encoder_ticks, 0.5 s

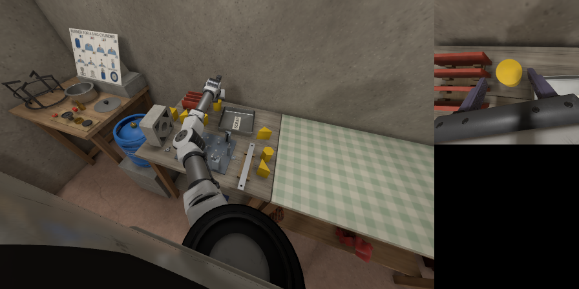R joints -44 73 66 48 129 56 -16, 1011 288 876, 62 15 -77, 25 -97 1, 75. Torso joints 647. Base. Camera 241 24 1431, 59 20 -79, 32 -95 0
1547,2873,2799,2597,3512,2688,1863,75,647,0,0,2048

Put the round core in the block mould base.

1646,2886,2781,2401,3471,2603,1955,75,647,0,0,2048
